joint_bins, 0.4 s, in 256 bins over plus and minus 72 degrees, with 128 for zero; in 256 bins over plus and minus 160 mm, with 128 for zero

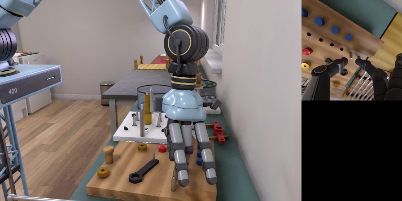R joints -4 43 -21 103 13 39 45, 696 -157 96, -6 -9 -99, 39 -92 6, 21, tips 0 -23 175, 30 124 157, 0 21 178, -30 125 157. Torso joints 528. Camera 731 -689 406, -18 94 -29, 98 18 -1

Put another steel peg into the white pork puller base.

128 130 129 129 128 124 128 26 128 131 128 128 128 128 128 123 128 128 128 128 128
